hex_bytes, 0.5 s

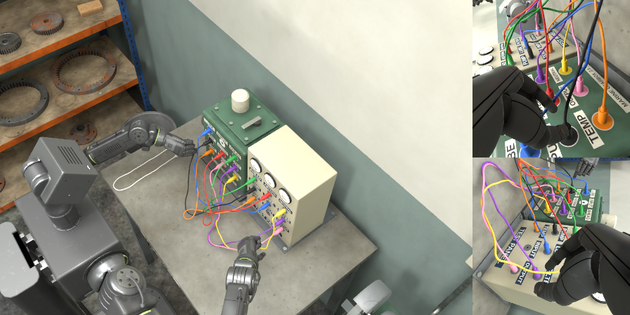R 55 1257 570, 63 69 36, -49 -1 87, 9, tips 13 24 105, 12 55 106, 5 36 62, -8 34 55, -18 33 50. L -169 1310 996, 70 50 51, -58 -1 81, 10, tips 13 -24 104, 13 -55 105, 6 -37 63, -9 -34 55, -18 -33 50. Base. Camera 1464, -1 81 59, 100 1 0

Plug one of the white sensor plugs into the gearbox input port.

8008067FC800800800E35800800800800800800800800800800800800800800800BDEBFE83F8069357FAE08800800800800800800800800800800800800800800800800800800
